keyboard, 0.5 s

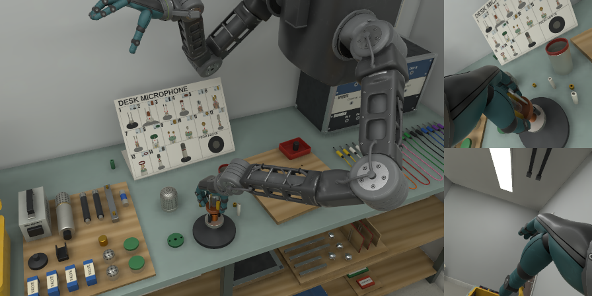R -251 380 926, -57 57 -59, -59 -79 -19, 96, tips 15 -12 123, 21 106 124, 4 106 125, -13 107 122. L -6 884 843, 0 100 0, 66 0 -75, 46, tips 15 -14 125, 21 -75 125, 4 -75 125, -12 -68 122. Base. Camera 1009, 1 62 78, 100 -2 0

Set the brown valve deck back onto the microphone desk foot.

L> f15 x14 thumb 0 12 2 index 0 -6 2 middle 0 -3 1
